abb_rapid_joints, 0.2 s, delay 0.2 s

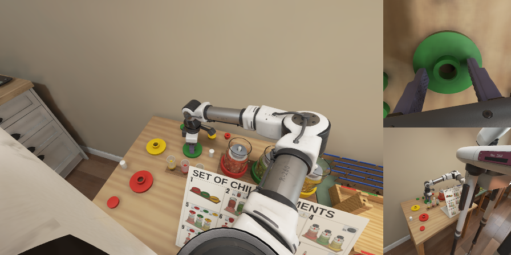R joints 14 94 -109 101 -90 71 -28, 657 284 34, 1 0 -100, -91 -42 -1, 53. Torso joints 679. Base. Camera 239 41 671, 59 35 -73, 51 -86 0
MoveAbsJ [13.7,94.3,-108.6,100.8,-89.6,70.9,-28.3], vmax, fine, tool0;
g_MoveTo 53.1;
Set_torso [679.1];
Set_base [0.0,0.0,0.0];

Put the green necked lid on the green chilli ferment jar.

MoveAbsJ [13.4,93.5,-109.4,100.2,-90.3,70.3,-28.3], vmax, fine, tool0;
g_MoveTo 13.1;
Set_base [-0.2,-0.1,0.0];
